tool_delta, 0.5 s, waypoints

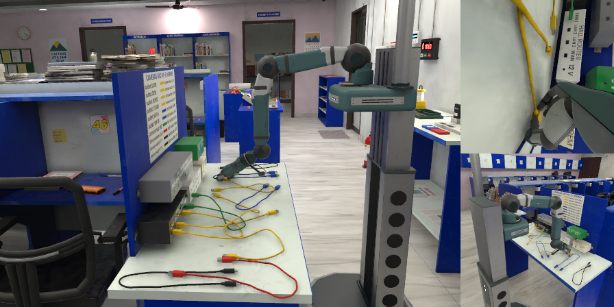R -45 544 1675, -40 67 63, -85 0 -53, 9, tips 17 30 107, 18 64 108, 6 43 74. Base. Camera 546, -1 24 97, 100 3 0

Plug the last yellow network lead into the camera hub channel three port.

R500500500501500501492t500505500i501494500m500500500 B500500500
